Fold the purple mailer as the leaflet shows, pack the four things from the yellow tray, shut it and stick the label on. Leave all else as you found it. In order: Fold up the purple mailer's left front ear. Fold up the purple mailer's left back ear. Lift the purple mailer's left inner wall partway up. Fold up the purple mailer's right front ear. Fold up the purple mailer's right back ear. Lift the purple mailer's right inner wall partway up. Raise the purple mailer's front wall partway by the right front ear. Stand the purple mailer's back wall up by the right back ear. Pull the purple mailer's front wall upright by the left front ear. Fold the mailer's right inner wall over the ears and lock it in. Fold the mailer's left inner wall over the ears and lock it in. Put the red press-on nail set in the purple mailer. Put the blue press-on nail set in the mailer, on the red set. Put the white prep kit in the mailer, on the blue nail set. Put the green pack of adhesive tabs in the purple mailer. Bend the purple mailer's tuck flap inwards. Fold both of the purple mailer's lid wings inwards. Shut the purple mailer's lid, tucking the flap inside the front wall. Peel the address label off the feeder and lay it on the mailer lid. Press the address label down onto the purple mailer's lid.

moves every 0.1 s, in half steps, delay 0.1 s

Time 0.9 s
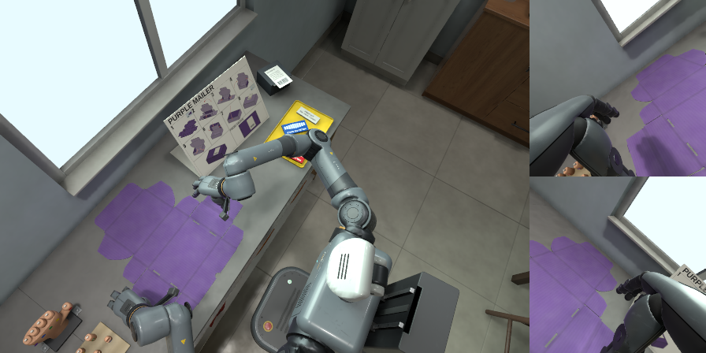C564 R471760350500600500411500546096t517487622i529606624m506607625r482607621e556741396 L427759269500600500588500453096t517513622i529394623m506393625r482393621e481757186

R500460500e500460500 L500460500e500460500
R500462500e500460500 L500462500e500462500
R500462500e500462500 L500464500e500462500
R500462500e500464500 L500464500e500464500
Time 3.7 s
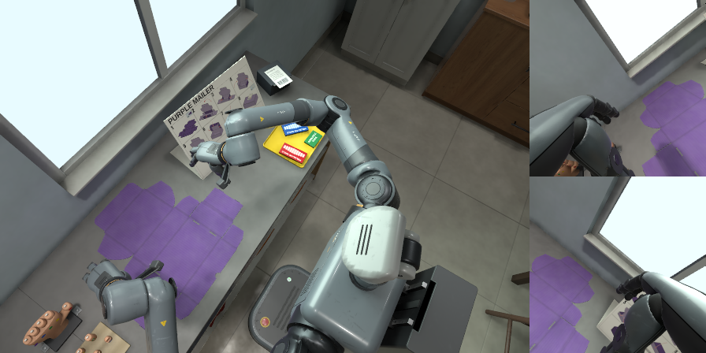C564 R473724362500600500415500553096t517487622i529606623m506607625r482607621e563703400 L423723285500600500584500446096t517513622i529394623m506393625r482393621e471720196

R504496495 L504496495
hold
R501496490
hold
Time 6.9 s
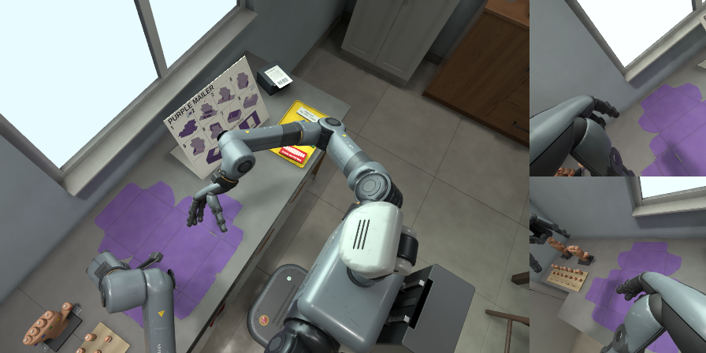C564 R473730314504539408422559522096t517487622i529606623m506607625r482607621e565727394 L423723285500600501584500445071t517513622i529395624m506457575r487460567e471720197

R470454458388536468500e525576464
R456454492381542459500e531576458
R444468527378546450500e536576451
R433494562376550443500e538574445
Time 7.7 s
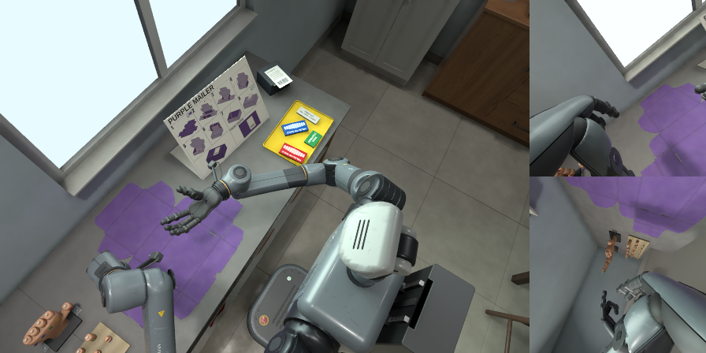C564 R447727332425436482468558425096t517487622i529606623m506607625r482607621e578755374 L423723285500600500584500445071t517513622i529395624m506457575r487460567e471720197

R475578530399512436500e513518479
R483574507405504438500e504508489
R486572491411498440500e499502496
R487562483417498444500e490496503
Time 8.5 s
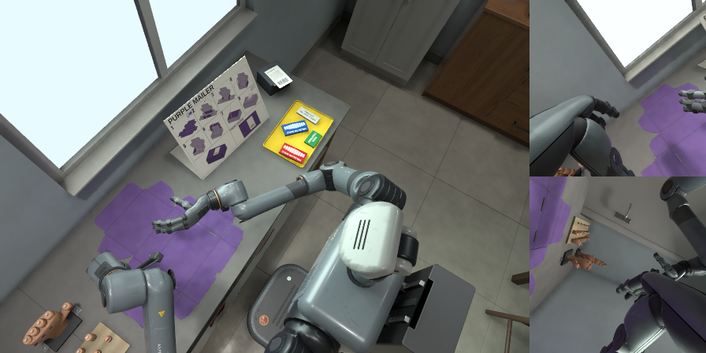C564 R437751332404524513480469407096t517487622i529606623m506607625r482607621e572752376 L423723285500600500584500445071t517513622i529395624m506457575r487460567e471720197

R480466472468488457500e448450535
R492472468475488456500e451448532
R504494476479490449500e456450529
R515522494486496440500e467458523
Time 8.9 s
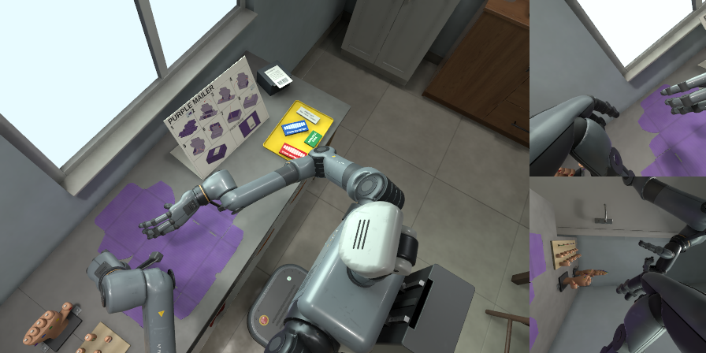C564 R435748325418557498474459413096t517487622i529606623m506607625r482607621e561742382 L423723285500600500584500445071t517513622i529395624m506457575r487460567e471720197

R525542513493500439500e478468516
R531552525500504443500e488478511
R537552529503504448500e494488506
R538548530503504453500e495492502
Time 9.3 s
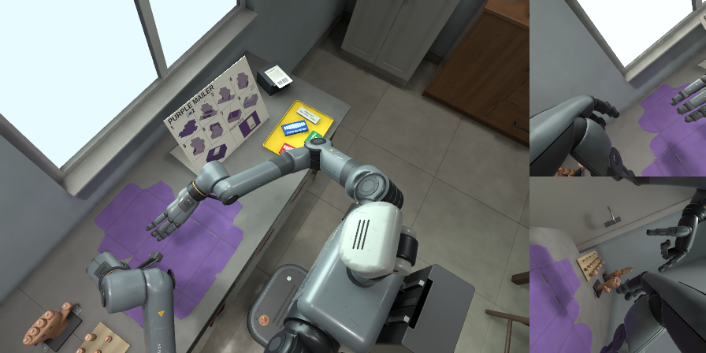C564 R443759330449586498457472414096t517487622i529606623m506607625r482607621e558737385 L423723285500600500584500445071t517513622i529395624m506457575r487460567e471720197

R539540528503504459500e497492503
R537532527504504463500e497494503
R535526522503504467500e497496503
R532518517501502471500e496496501
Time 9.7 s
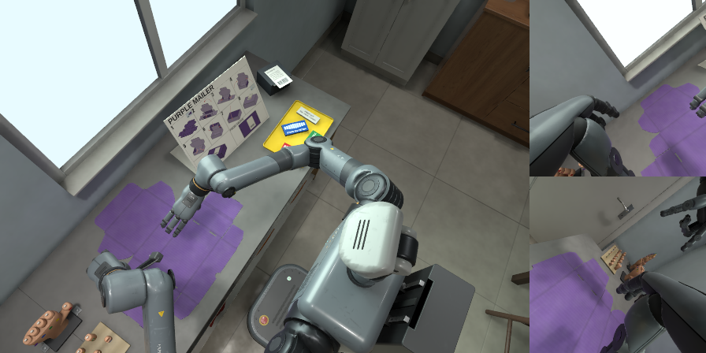C564 R452767335475597502449488415096t517487622i529606623m506607625r482607621e557736386 L423723285500600500584500445071t517513622i529395624m506457575r487460567e471720197

R526512515501502477500e497496501
R520510511501502484500e497496501
R515508507502502488500e497498501
R509504503501500492500e498498499
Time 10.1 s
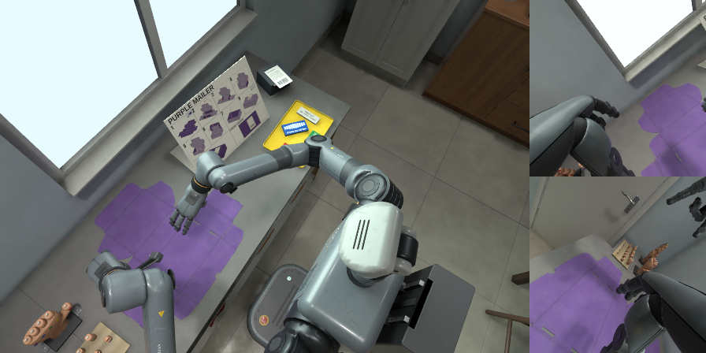C564 R457770338488599503446496416096t517487622i529606623m506607625r482607621e557735386 L423723285500600500584500445071t517513622i529395624m506457575r487460567e471720197

hold
hold
R500500500
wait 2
Rm500495500r500499500
Rm500471496r502482501
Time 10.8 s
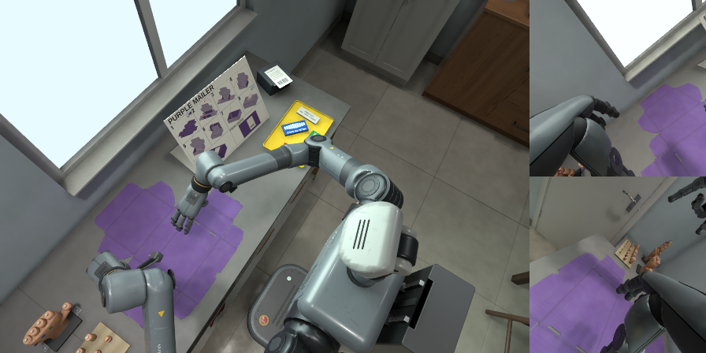C564 R457770338490599503447497415096t517487622i529606623m506606625r482607621e557735386 L423723285500600500584500445071t517513622i529395624m506457575r487460567e471720197

Rm500446478r504452490
Ri500499500m500446461r505437462
Rm500466456r503455450
Rm500488470r501480461
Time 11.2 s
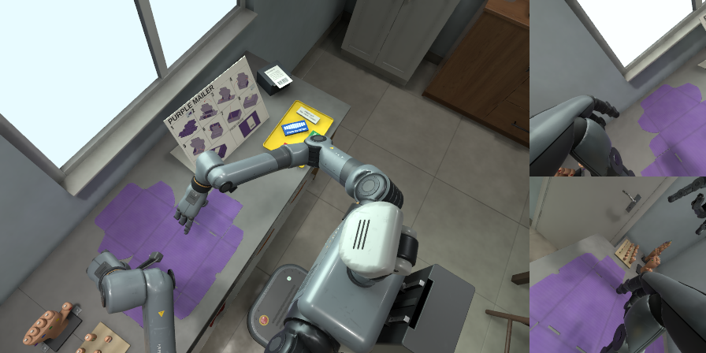C564 R457770338490599503447497415072t517487622i529605624m506546589r487543589e557735386 L423723285500600500584500445071t517513622i529395624m506457575r487460567e471720197

Rm500499488r500497479
Rm500500496r500499491
R501502498t500501501i500499501 L503506499500502500500t500498501i499506502
R495516490m500499499 L514544490502522501500t500493502i499513502
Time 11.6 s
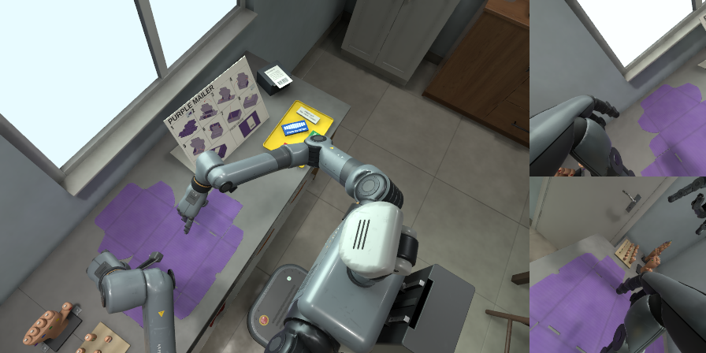C564 R457770338490599503447497415071t517487622i529605624m506545575r487540567e557735386 L423723285500600500583500445070t517513622i529396624m506457575r487460567e471720197

R486534478 L529590478504548501500t500489502i499516499
R482542471502500501500 L536614468506558502500t500490501i499511497
R481542468 L537616466506560502500t500489499i499509491
R482544473 L538616469506560502500t500490493
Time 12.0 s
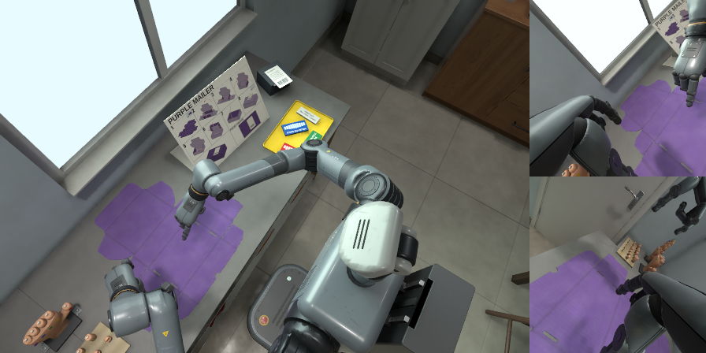C564 R454778333490599504447498415069t517488622i529604624m506544575r487540567e553738381 L430745280499600504556504417049t517500624i527414622m506457575r487460567e487731186

R485544476 L536616474506560502500t500489488i500504493
R486546478 L536616474506560502500t500492490i500504493
R486548478 L537616472506562502500t500496493
R489550482 L535616472506560502500t500499500i500502499
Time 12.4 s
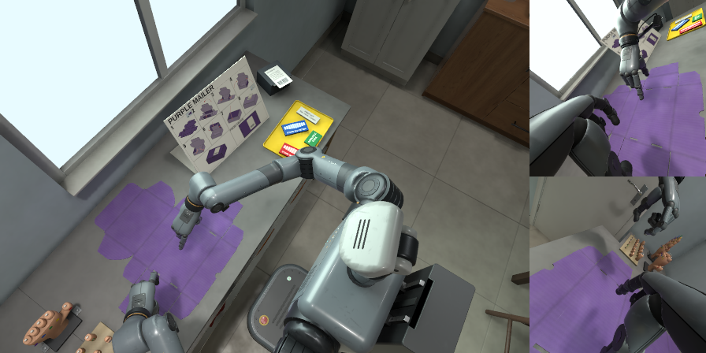C564 R451789328490599504447498415069t517488622i529604624m506544575r487540567e550741376 L438771274501600509514509401034t517489613i527420612m506457575r487460567e499737181

R492550487 L535616472504558501500t500493499i499506499m500500498r500500498e516524510
R496552494 L529618476504548501500t500499500i500501500m500499500r500499500e509528516
R498552499 L522616484504536501500t500495499i500505498m500500499r500500499
R500544500 L511596491501520503500t501493499i500506498m500500497r500500497
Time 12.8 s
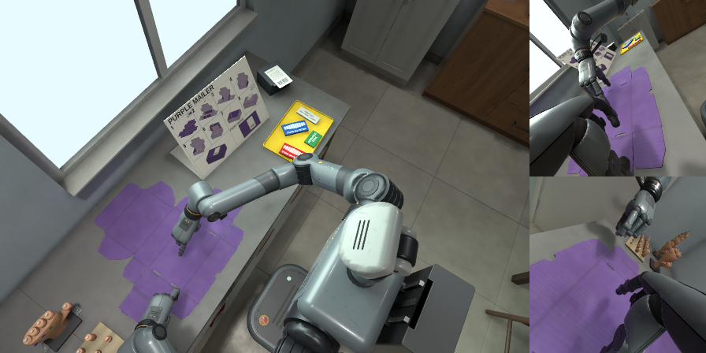C564 R449800326490599504447498415069t517488622i529604624m506544575r487540567e549744372 L444797269503599512478513403029t517485612i527423611m506456574r487459566e502742184

R502532501 L503570497499508502500r500500497
R502516501 L502540501t500504498i501495501m500500502r500500502
L500512500i501492501
Lr500500503
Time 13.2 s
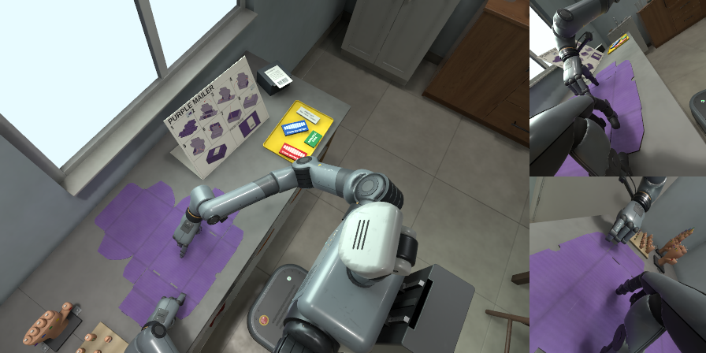C564 R449804326490599504447497415069t517488622i529604624m506544575r487540567e550745371 L445807269503599512475512404028t518484611i527423611m506456574r487460566e502745187

hold
R500500500
hold
R500502500
R500508500
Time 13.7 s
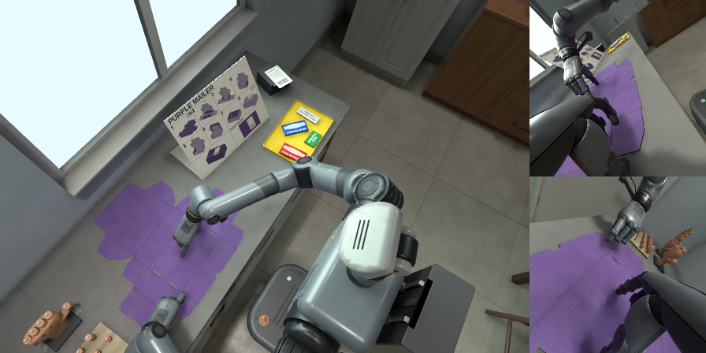C564 R449804326489599504447497415069t517488622i529604624m506544575r487540567e550745371 L445806269503599512475512404032t517487610i527420611m506456575r487460567e502745187

R500512500
R500514500
R502518501
R501522503
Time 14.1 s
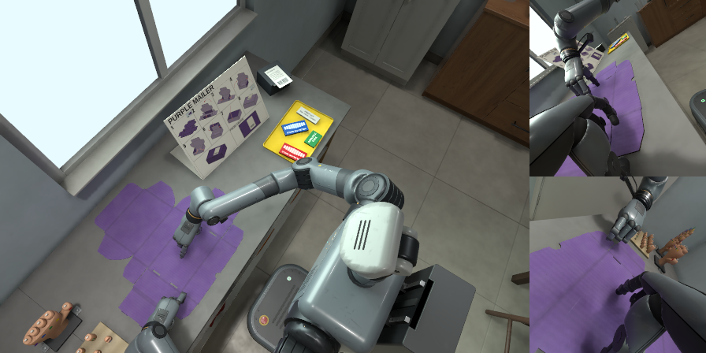C564 R449805325489599504447497415070t517487622i529604624m506544575r487540567e549746370 L445806269503599512475512404032t517487610i527420611m506456575r487460567e502745187

R501524503t500502501
hold
Rt501504501i500501500
hold
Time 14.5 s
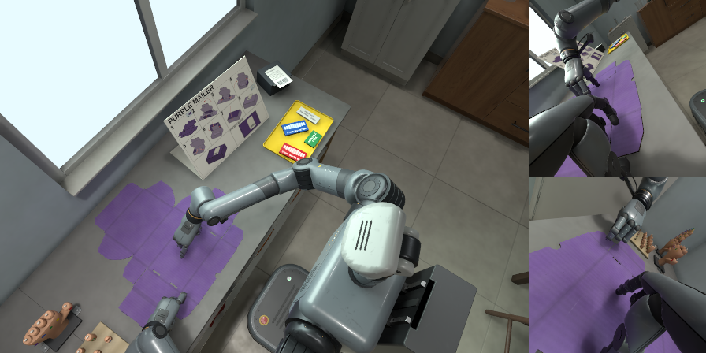C564 R449805325489599503447497415070t516486622i529603624m506544575r487540567e549746370 L445806269503599512475512404032t517487610i527420611m506456575r487460567e502745187

hold
R503526503t501504502
R502528505i500502499
R502530505t501505502
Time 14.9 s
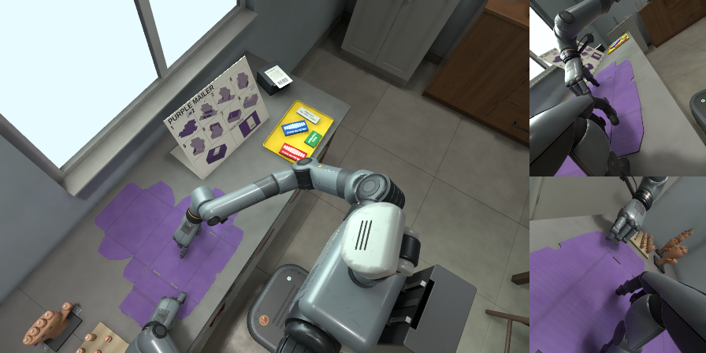C564 R449806325488599503447497415070t516487621i529603625m506544575r487540567e549746370 L445806269503599512475512404032t517487610i527420611m506456575r487460567e502745187

R503532503
Rt502506502
R502534505t502507502i500503499
Rt502508503i500504499
Rt502509503
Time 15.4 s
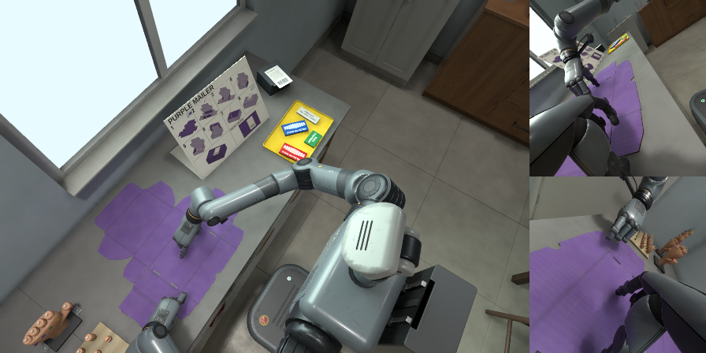C564 R449806325488599504447497415071t516486621i529603625m506544575r487540567e549746370 L445806269503599512475512404032t517487610i527420611m506456575r487460567e502745187

Rt502509503
Rt502509503i500503499
hold
Rt502509503 L492508504
L489518507
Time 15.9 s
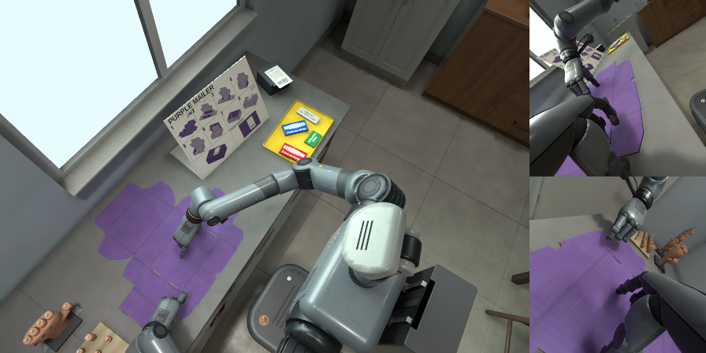C564 R449806326489599504447497415070t517487622i529605624m506544575r487540567e549746370 L445806269503599512475512404032t517487610i527420611m506456575r487460567e502745187

L489520507
R502534501t502509503 L494514506
Ri500501500 L499512508
R501534503 L502508513501500498500t499500500
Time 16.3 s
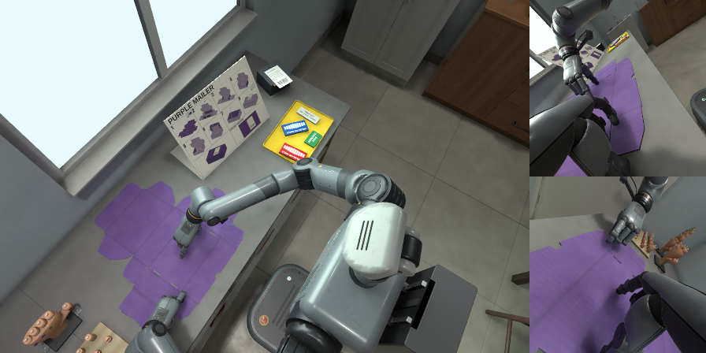C564 R449806326489599504447498415070t516488622i529605624m506544575r487540567e549746370 L445808270502599512475512404032t518487609i527420611m506456575r487460567e501746188

Rt503510503 L504508514
L504506514
L502506511
L502506511501500498500t500500501
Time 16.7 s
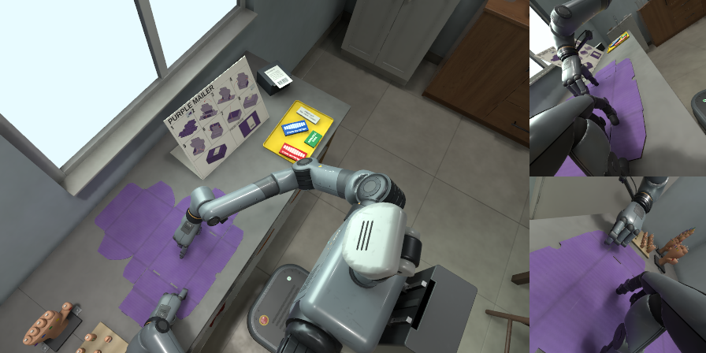C564 R449806326489599504447498415070t517487622i529605624m506544575r487540567e549746370 L446808272503599511475512404033t517488609i527420611m506456575r487460567e501746189

hold
Rt503511503i500500499 L501508509
Ri500500499
Ri500499500 Lt501498500
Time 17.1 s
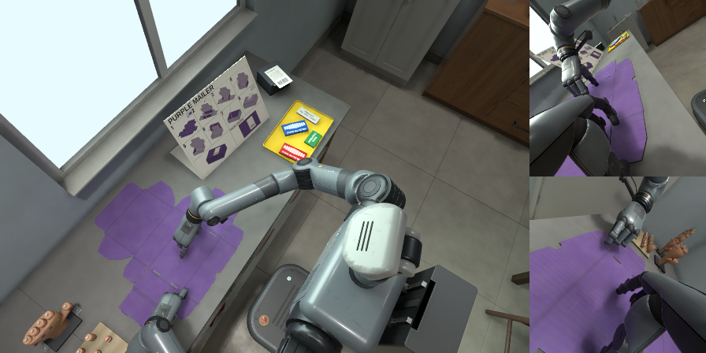C564 R449806325489599504447498415071t517487622i529605623m506544575r487540567e549746370 L446808272503599511475511404034t516489610i527420611m506456575r487460567e501746189

Rt503512503 Lt501497500
L501508509
Rt503513503i500497501 L505504510503500497500
Ri500496501 L505498510t502496500
Ri500494502 L504488512
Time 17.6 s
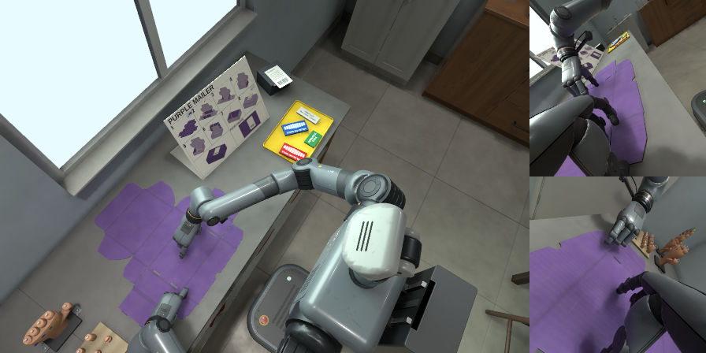C564 R449805325489599504447497415071t517486621i529605623m506544575r487540567e549746370 L446807273503599512475512404035t515490611i527420611m506456575r487460567e501746189

Rt503514504i499492502 L504478514t503495498
R503534503501502498500t503515504i499490503 L509470518t503494497
Ri499489503 L511468523t503493497
Rt503516504i499488503 L512470525t504492497
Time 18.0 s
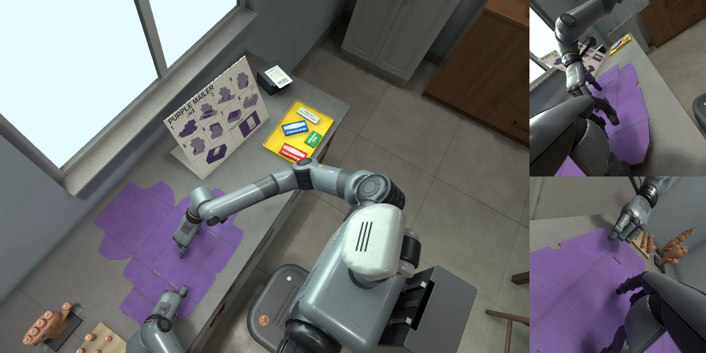C564 R449805325488599504447497415070t516487622i529603624m506544575r487540567e549746370 L447801274503599512475512404035t516490611i527420611m506456575r487460567e501745187

Ri499487503 L512474525t503492497
Ri499486503 L509484522t503492497
Rt504517505i499485503 L505494516
L501500511
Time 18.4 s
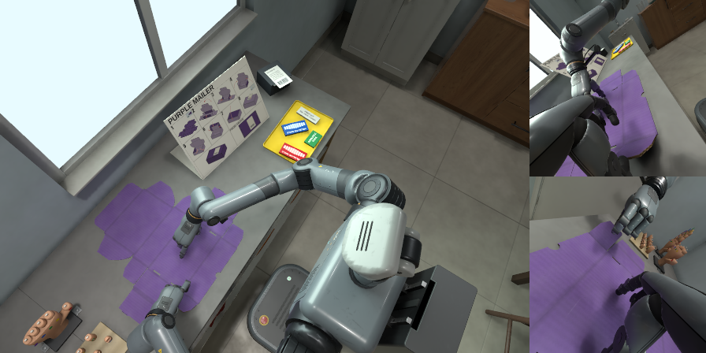C564 R449805325488599503447497415070t516486622i529603624m506544575r487540567e549746370 L449795277503599512475512404030t519485608i527420611m506456575r487460567e500744187

Rt504518505 Lt501497500
Lt500498501
Rt505518505
L496512499t500499502
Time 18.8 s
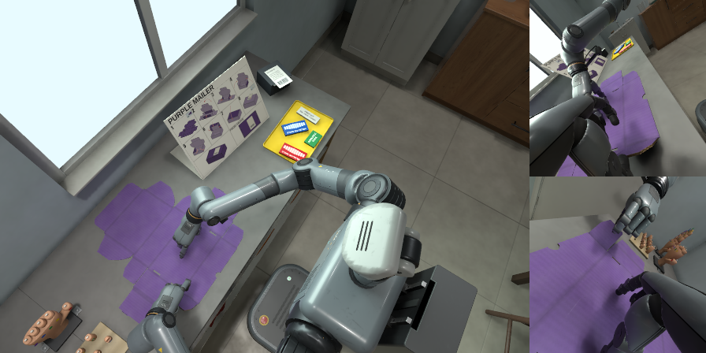C564 R449805325488599503447497415069t516487622i529603624m506544575r487540567e549746370 L449795277503599512475513404030t519485608i527420611m506456575r487460567e500744187

L493518489t499499502
Rt505518505 L489524482
L482528477
R503534503t505519504 L481532475t501499501
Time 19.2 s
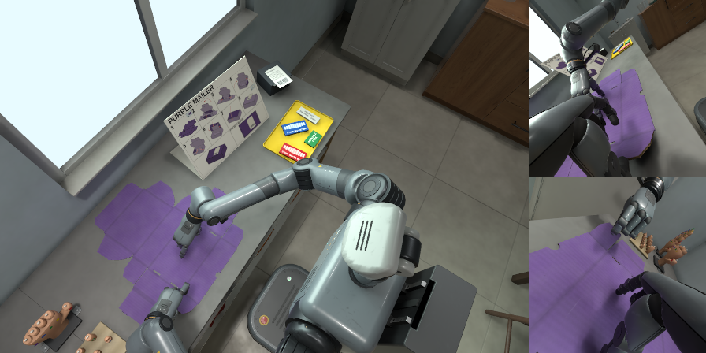C564 R449805325488599503447497415069t516488622i529603624m506544575r487540567e549746370 L448799274504599512475513404030t517485610i527420611m506456575r487460567e501744187

L482538477
Rt505518504 L486540485t500502500
L492534497
Rt506519504 L499524508
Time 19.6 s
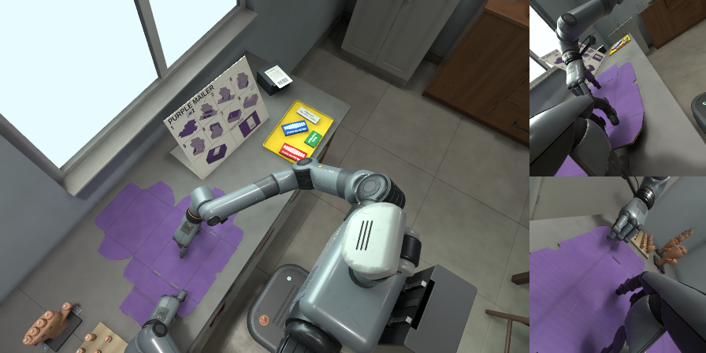C564 R449805325488599504447497415070t516487622i529603624m506544575r487540567e549746370 L446806270504599513475513404031t518486610i527420611m506456575r487460567e502745188

L507512517
Rt506520505 L509502522
L506494519
L503484516
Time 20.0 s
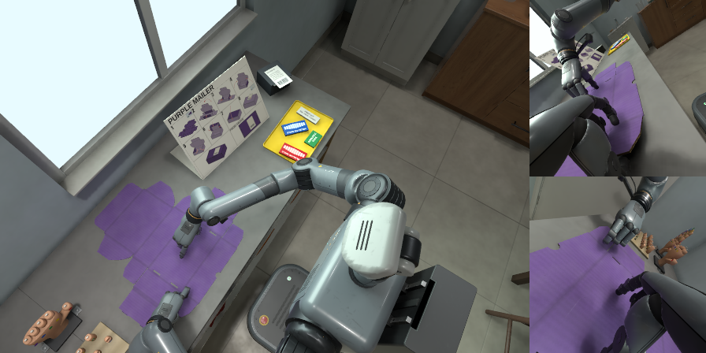C564 R449805325488599504447497415069t517488622i529603624m506544575r487540567e549746370 L448806274504599512475513404031t518486610i527420611m506456575r487460567e502746188

L504468514
L508458520
L513458530t499501500
L519464542
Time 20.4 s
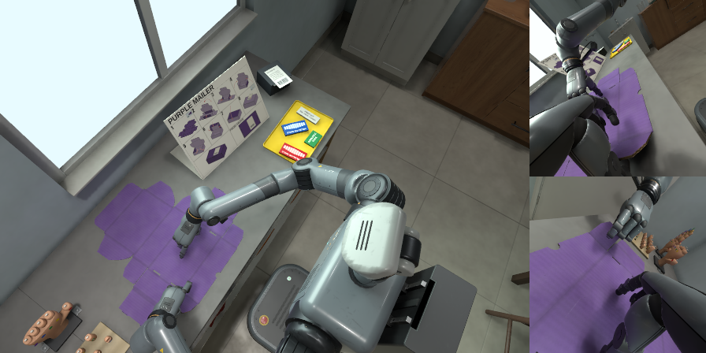C564 R449805325488599504447497415069t517488622i529603624m506544575r487540567e549746370 L451798278503599512475513404032t518487610i527420611m506456575r487460567e501745187

L525474551
R503536503 L528488554t500500499
L529504556
L525518551t500499499
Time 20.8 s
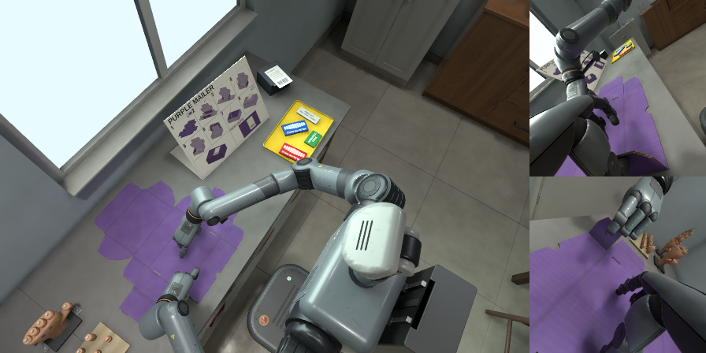C564 R449805325488599504447497415069t517488622i529603624m506544575r487540567e549746370 L458794289504599512475513404033t517488610i527420611m506456575r487460567e500747191

L519528542
Rt506519504 L516536533
L512540525
L506538519t501499500
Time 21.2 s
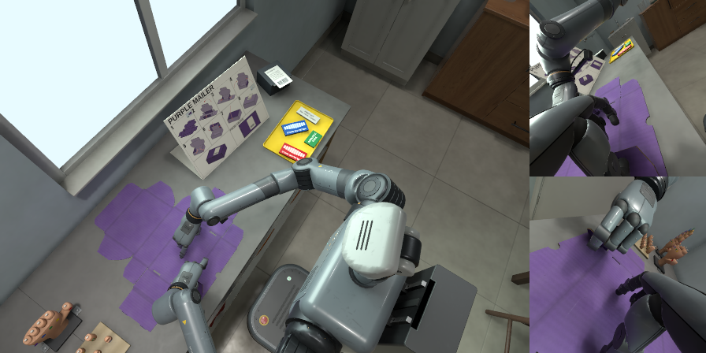C564 R449805325488599504447497415069t517488622i529603624m506544575r487540567e549746370 L462801297504599512475513404032t517487609i527420611m506456575r487460567e500751195

L502532511
L500524506
hold
Lt500500501
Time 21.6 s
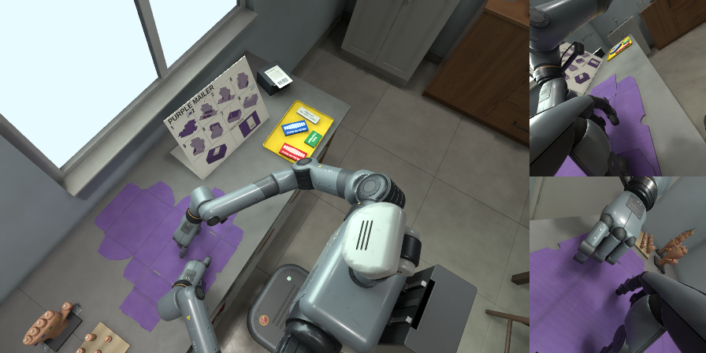C564 R449805325488599504447497415069t517488622i529603624m506544575r487540567e549746370 L464805298504599512475513404031t517486609i527420611m506456575r487460567e501753196

Lt500501501
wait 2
L487484494498498499500
L480464485497498501500
L475456475t500501500
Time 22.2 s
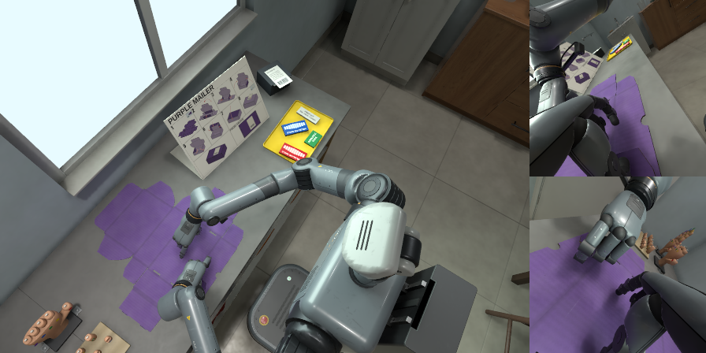C564 R449805325489599504447497415069t517488622i529603624m506544575r487540567e549746370 L462802297503599512476512404032t517487610i527420611m506456575r487460567e500751195

Rt505520505 L470456464
L460442455
Rt505519504 L450432449e489470475
L426448451
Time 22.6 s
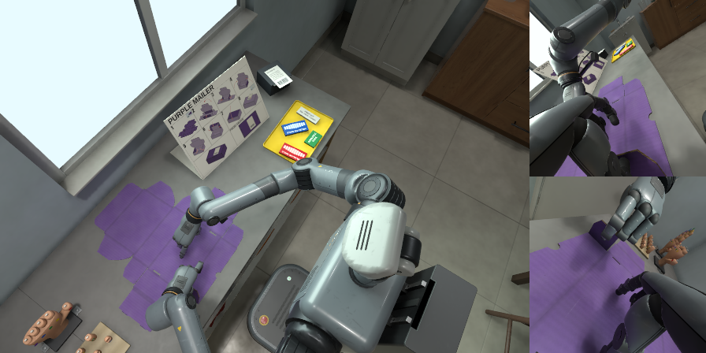C564 R449805325488599504447497415068t517488622i529603624m506544575r487540567e549746370 L456790289502599512476512404033t517487610i527420611m506456575r487460567e498745189

Rt505518504 L402476458
L389498473
L386512487
L391526511
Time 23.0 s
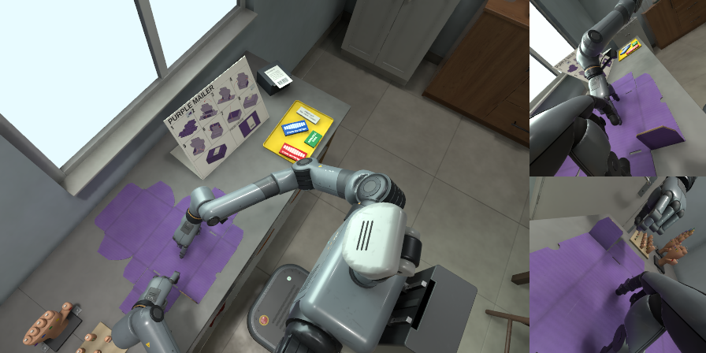C564 R449805325488599504447497415069t517488622i529603624m506544575r487540567e549746370 L436785280503599512476512404033t517487610i527420611m506456575r487460567e488742194

L397538535
Rt505518504 L403546549500500500500
Rt505517504 L405550554
L410554554
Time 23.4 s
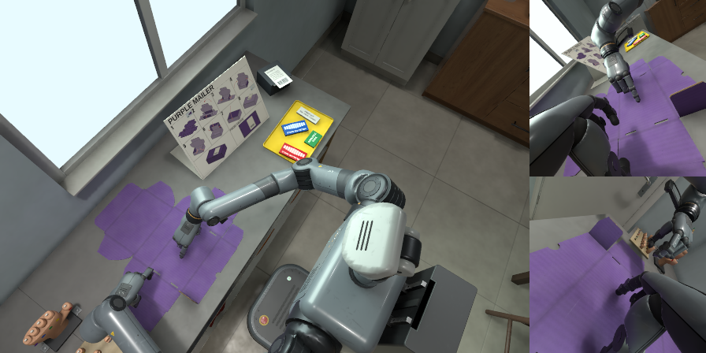C564 R449805325488599504447497415069t517488622i529603624m506544575r487540567e549746370 L415792288504599512476512404033t517487610i527420611m506456575r487460567e475742214

Rt505516504 L417558550
L446560534
Rt505515504 L475558517499498502500
R504536506 L490540505
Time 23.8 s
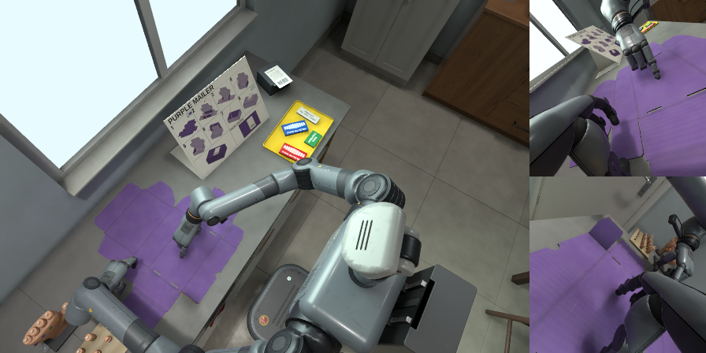C564 R449805325488599503447497415069t517487622i529602624m506544575r487540567e549746370 L401803296504599512476512404033t517487610i527420611m506456575r487460567e467739233

hold
hold
L497506501
hold
